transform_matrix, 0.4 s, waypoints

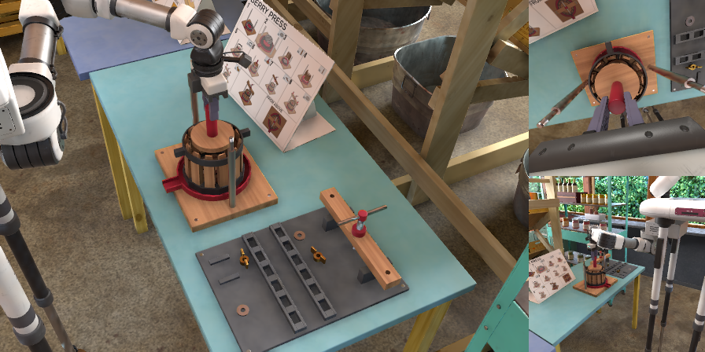R 637 99 226, 2 0 -100, 0 -100 0, 26. Base. Camera 276 -909 1135, 31 61 -73, 91 -42 3
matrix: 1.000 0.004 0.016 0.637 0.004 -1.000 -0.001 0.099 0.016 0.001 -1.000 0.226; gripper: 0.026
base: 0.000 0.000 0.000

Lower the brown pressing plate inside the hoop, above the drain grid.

matrix: 1.000 0.004 0.016 0.637 0.004 -1.000 0.000 0.099 0.016 0.000 -1.000 0.175; gripper: 0.000
